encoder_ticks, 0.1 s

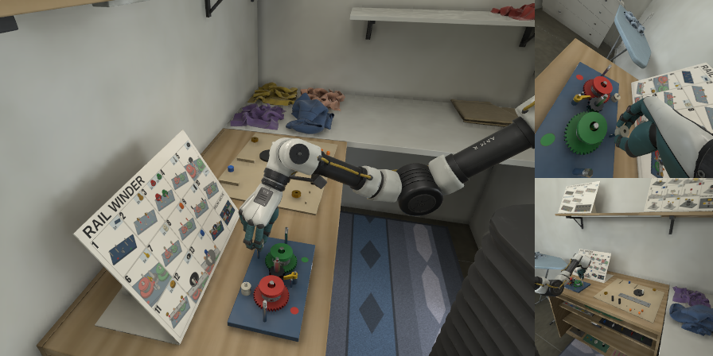R joints 39 13 76 41 -86 -52, 607 -241 71, 9 0 -100, 60 79 6, 13, tips 15 34 124, 23 61 125, 6 63 125, -10 43 56, -22 42 51. Torso joints 345. Base. Camera 644 361 642, -7 -84 -54, -100 8 0
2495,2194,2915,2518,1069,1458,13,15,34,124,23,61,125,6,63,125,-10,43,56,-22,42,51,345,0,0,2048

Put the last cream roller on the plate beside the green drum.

2508,2187,2885,2509,1069,1451,0,16,43,122,23,57,124,6,57,122,-11,43,56,-22,42,51,345,0,0,2048
